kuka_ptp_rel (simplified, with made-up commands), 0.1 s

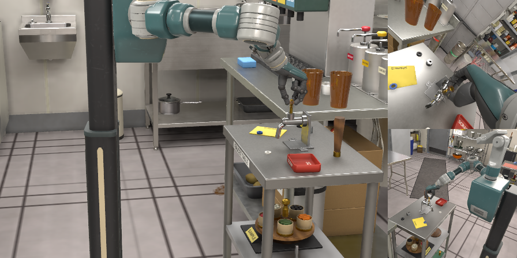R joints 94 39 -111 120 -137 58 -102, 505 -14 153, 3 1 -100, 94 35 4, 8, tips 16 35 123, 24 58 125, 4 58 125, -10 43 56, -22 42 51. Torso joints 782. Base. Camera 115 -1923 652, 4 95 -30, 100 -4 1

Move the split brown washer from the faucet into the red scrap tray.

PTP_REL {A1 0.02, A2 0.00, A3 0.02, A4 0.00, A5 0.05, A6 0.01, A7 -0.03}
GRIP(0.0)
